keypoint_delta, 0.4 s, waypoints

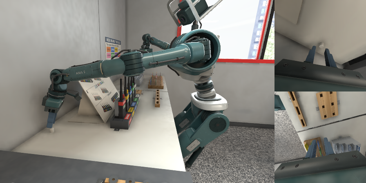R 78 94 1339, 0 100 0, -99 0 16, 26. L -368 303 591, -28 96 -6, 25 1 -97, 30. Base. Camera 346, 0 26 97, 100 -2 0

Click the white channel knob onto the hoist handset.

R500500499501500502501500502 L500523497499500500499500500 B500501500
